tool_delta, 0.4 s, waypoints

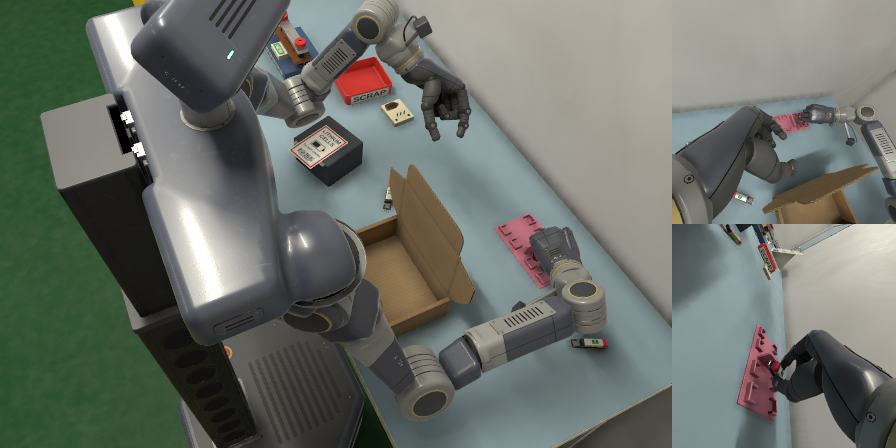R 422 985 612, 34 82 46, -35 -34 87, 4, tips 16 32 124, 17 57 125, 6 45 63, -10 43 57, -22 42 51. L 200 755 727, 12 67 -73, -91 -21 -35, 22, tips 15 -21 124, 15 -72 125, 6 -44 74, -10 -41 66, -22 -39 60. Base. Camera 1032, 0 82 57, 100 1 0

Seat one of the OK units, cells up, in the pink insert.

R502498507500500500496t500503499i500497499m500499503r500499502l501499502 L500500500500500500501t500500501i500500500m500500499r500500500l500500500 B500500500
